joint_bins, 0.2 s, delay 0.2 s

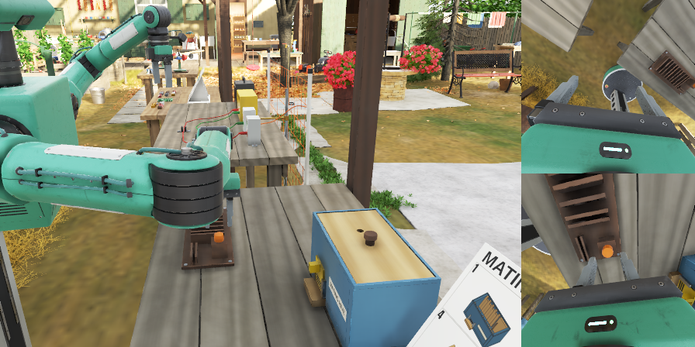R joints 91 33 -96 114 -92 85 -4, 497 -88 106, 0 0 -100, 100 -9 0, 45. L joints 164 81 -129 116 115 -116 57, 381 462 381, 0 0 -100, 34 -94 0, 110. Torso joints 608. Base. Camera 410 -1004 576, 20 92 -35, 98 -21 -1

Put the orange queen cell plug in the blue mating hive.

123 127 125 127 123 125 127 104 128 128 128 128 128 128 128 255 128 128 128 128
